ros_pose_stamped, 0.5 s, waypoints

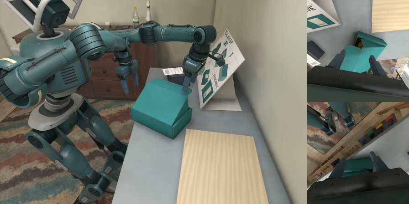R 285 146 101, 12 -2 -99, 19 98 0, 70. L 574 108 192, -20 3 -98, -18 -98 0, 70. Base. Camera 722 -618 632, -32 75 -58, 93 37 -4
right_pose: {position: {x: 0.2847, y: 0.1461, z: 0.1012}, orientation: {x: 0.095, y: 0.993, z: -0.006, w: 0.062}}
right_gripper: {position: 0.0702}
left_pose: {position: {x: 0.5741, y: 0.1079, z: 0.1924}, orientation: {x: -0.991, y: 0.088, z: 0.101, w: 0.007}}
left_gripper: {position: 0.0700}
base: {forward: 0.0000, left: 0.0000, turn_left: 0.000}

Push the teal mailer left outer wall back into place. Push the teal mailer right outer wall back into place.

right_pose: {position: {x: 0.2841, y: 0.1468, z: 0.1014}, orientation: {x: 0.095, y: 0.993, z: -0.006, w: 0.063}}
left_pose: {position: {x: 0.5738, y: 0.1081, z: 0.1928}, orientation: {x: -0.991, y: 0.088, z: 0.100, w: 0.007}}
base: {forward: 0.0172, left: -0.0213, turn_left: -0.091}
